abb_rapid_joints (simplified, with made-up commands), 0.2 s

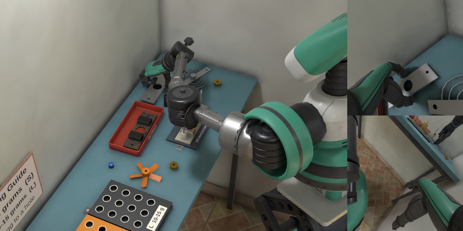R joints -41 43 3 136 43 -45 -24, 262 -200 693, 0 0 -100, 70 71 0, 96, tips 15 -12 123, 21 106 124, 4 106 125, -12 107 122, -28 104 102. L joints 88 17 -92 56 47 -70 80, 702 134 820, 0 1 -100, -87 -50 0, 60, tips 15 -9 125, 24 -84 125, 7 -85 125, -10 -41 66, -22 -39 59. Torso joints 215. Base. Camera -554 938 2123, 59 -41 -70, -57 -82 0
T_ROB_R: MoveAbsJ [-41.2,42.8,3.2,136.3,43.0,-45.0,-24.1], v10, fine, tool0;
T_ROB_R: g_MoveTo 96.0;
T_ROB_R: Set_thumb [15.0,-12.0,123.1];
T_ROB_R: Set_index [21.1,105.7,124.2];
T_ROB_R: Set_middle [4.0,106.3,125.3];
T_ROB_R: Set_ring [-12.5,106.7,121.6];
T_ROB_R: Set_little [-28.1,104.4,102.2];
T_ROB_L: MoveAbsJ [88.3,17.0,-92.0,56.3,46.9,-70.3,79.7], v10, fine, tool0;
T_ROB_L: g_MoveTo 60.3;
T_ROB_L: Set_thumb [14.5,-9.0,124.7];
T_ROB_L: Set_index [23.5,-84.0,125.1];
T_ROB_L: Set_middle [6.6,-84.6,125.2];
T_ROB_L: Set_ring [-10.3,-40.6,66.2];
T_ROB_L: Set_little [-21.6,-39.4,59.4];
Set_torso [214.7];
Set_base [0.0,0.0,0.0];

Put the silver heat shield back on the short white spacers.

T_ROB_R: Set_thumb [14.9,-12.0,123.1];
T_ROB_R: Set_middle [3.9,106.3,125.3];
T_ROB_R: Set_ring [-12.6,106.7,121.6];
T_ROB_R: Set_little [-28.2,104.3,102.2];
T_ROB_L: MoveAbsJ [87.8,16.7,-92.1,55.8,46.5,-69.8,79.9], v30, fine, tool0;
T_ROB_L: g_MoveTo 35.4;
T_ROB_L: Set_thumb [14.5,-20.3,124.7];
T_ROB_L: Set_index [23.5,-71.7,125.2];
T_ROB_L: Set_middle [6.6,-72.3,125.2];
T_ROB_L: Set_ring [-10.3,-40.5,66.3];
T_ROB_L: Set_little [-21.4,-39.1,59.4];
Set_base [0.1,-0.1,0.0];
